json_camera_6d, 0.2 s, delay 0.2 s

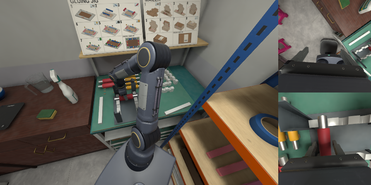R -104 27 735, 16 62 77, 22 74 -64, 54. L -490 120 223, 0 66 75, 53 -64 56, 110. Base. Head -58 49. Camera 639, 0 -66 -75
{"right": {"position": [-0.104, 0.027, 0.735], "rotation": [0.962, -0.274, 0.015, 0.220, 0.739, -0.637], "gripper": 0.054}, "left": {"position": [-0.490, 0.120, 0.223], "rotation": [-0.847, -0.400, 0.350, 0.531, -0.638, 0.557], "gripper": 0.110}, "base": [0.000, 0.000, 0.000], "head": [-1.011, 0.854]}

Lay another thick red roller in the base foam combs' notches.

{"right": {"position": [-0.117, -0.013, 0.704], "rotation": [0.962, -0.271, 0.022, 0.220, 0.731, -0.646], "gripper": 0.054}, "left": {"position": [-0.490, 0.120, 0.223], "rotation": [-0.847, -0.401, 0.349, 0.531, -0.639, 0.557], "gripper": 0.110}, "base": [0.000, 0.000, 0.000], "head": [-1.008, 0.852]}
